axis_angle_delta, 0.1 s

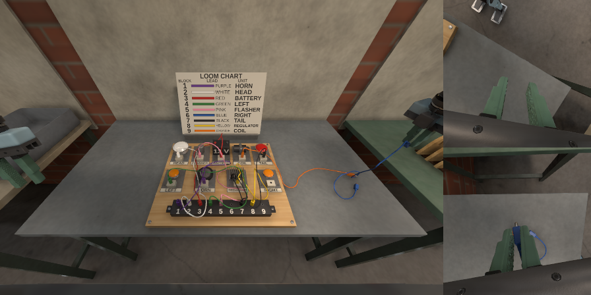R 538 -615 223, 4 -18 -98, -98 -21 0, 11. L 385 473 233, -27 -9 -96, -30 95 -1, 28. Base. Head 0 45. Camera 183 0 543, 71 0 -70, 0 -100 0

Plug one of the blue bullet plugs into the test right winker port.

right position: 0.8 0.1 0.8; rotation: 0.31 0.03 -0.95 14.7; gripper: 0.0
left position: 0.0 0.0 0.0
base: 0.0 0.0 0.0
